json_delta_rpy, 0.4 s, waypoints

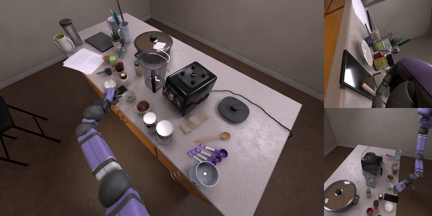R 760 77 38, 28 -50 -82, 94 0 33, 0, tips 18 39 104, 20 51 101, 7 32 73, -8 29 67, -17 31 59. Base. Camera 263 -24 638, 47 -18 -86, -36 -93 0

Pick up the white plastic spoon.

{"arm": {"position": {"x": 4.9, "y": -5.0, "z": 13.4}, "rotation": {"roll": 6.8, "pitch": -6.6, "yaw": -2.8}, "thumb": {"thumb_x": 0.8, "thumb_y": 4.8, "thumb_z": -3.1}, "index": {"index_x": -0.1, "index_y": -1.9, "index_z": -0.9}, "middle": {"middle_x": -0.1, "middle_y": -0.1, "middle_z": -0.2}, "ring": {"ring_x": -0.1, "ring_y": 0.8, "ring_z": -1.8}, "little": {"little_x": 0.5, "little_y": 0.1, "little_z": 0.6}}, "base": {"forward": 0.1, "left": -0.1, "turn_left": 0.0}}
